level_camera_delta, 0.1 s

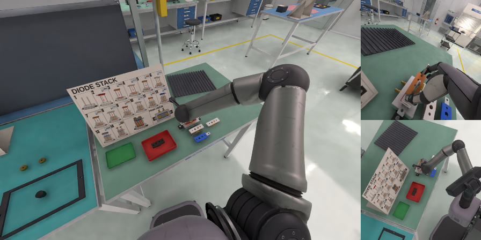R 50 518 442, -23 89 39, 86 1 50, 40, tips 14 6 105, 13 79 106, 6 38 53, -9 36 47. Base. Head -18 52. Camera 601, 0 79 61, 100 0 0

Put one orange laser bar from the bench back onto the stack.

R500507500500500500485t500516499i501484502m500500500r500500500 B500500500 E500499
